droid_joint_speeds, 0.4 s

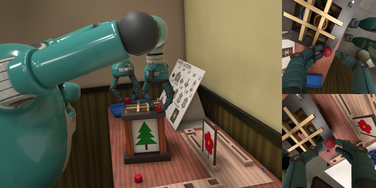R joints 111 51 -84 101 106 -83 114, 446 -77 213, 0 0 -100, 74 -67 -1, 31, tips 0 -25 145, 12 24 147, -12 24 146. L joints 108 52 -77 119 -77 85 -82, 359 65 214, 0 0 -100, -99 -15 0, 31, tips 0 25 145, 12 -24 146, -12 -23 146. Torso joints 470. Base. Camera 193 -922 506, 22 94 -27, 97 -25 -9

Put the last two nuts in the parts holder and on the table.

[0.07, -0.02, -0.14, -0.04, 0.07, 0.10, 1.94, 0.85, 0.000, 0.017, 0.002, 0.000, -0.018, 0.001, 0.000, -0.021, 0.002, -0.15, -0.03, 0.13, -0.01, -0.06, 0.11, -2.00, 0.81, 0.000, -0.017, 0.001, 0.000, 0.013, 0.000, 0.000, -0.003, 0.000, 0.003, 0.000, 0.000, 0.000]
